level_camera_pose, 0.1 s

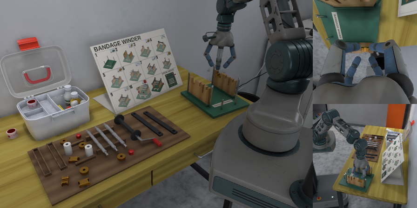R 291 475 1137, -1 100 -1, 28 1 96, 41, tips 0 -30 157, 30 0 157, 0 30 157, -30 0 157. Base. Camera 624, 0 52 85, 100 0 0
R573619534499600499528501596041t500500500i500500500m500500500r500500500 B500500500

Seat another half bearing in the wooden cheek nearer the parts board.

R565619526499600499529501596041m500499500
